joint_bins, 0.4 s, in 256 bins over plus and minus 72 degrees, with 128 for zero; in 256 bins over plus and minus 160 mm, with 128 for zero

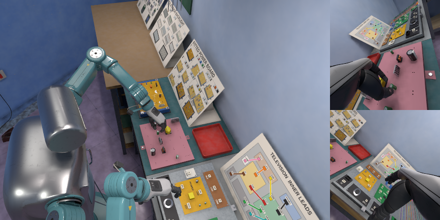R joints 137 65 -73 130 98 -101 65, 404 -252 1120, 0 0 -100, 100 0 0, 96, tips 15 -12 123, 21 106 124, 4 106 125. L joints 127 55 -118 120 81 -39 26, 515 161 906, 4 -4 -100, -72 69 -5, 11, tips 15 -29 124, 15 -65 125, 7 -44 74. Torso joints 196. Base. Camera 318 -536 1916, 20 61 -76, 96 -28 3

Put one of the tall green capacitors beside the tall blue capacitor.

128 128 128 128 128 128 128 255 128 128 128 128 128 128 128 128 128 124 128 127 128 122 130 131 31 128 128 128 128 128 128 128 128 128 128 128 128 128
